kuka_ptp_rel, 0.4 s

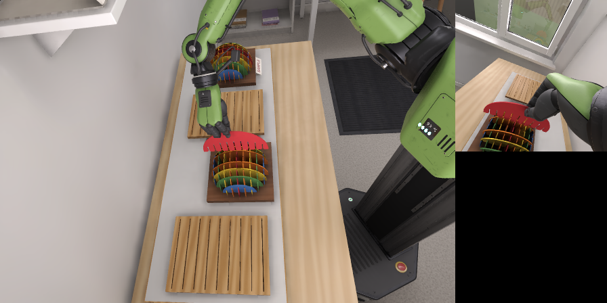R joints -35 130 100 44 97, 457 -291 250, -17 14 -98, 54 84 3, 0, tips 16 39 125, 17 51 126, 7 44 67, -10 42 59. Torso joints 751. Base. Camera 544 141 843, -9 -53 -84, -91 39 -15

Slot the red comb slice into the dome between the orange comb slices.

PTP_REL {A1 0.24, A2 0.04, A3 -0.28, A4 0.61, A5 0.12}
SET_torso({t1 -18.3})
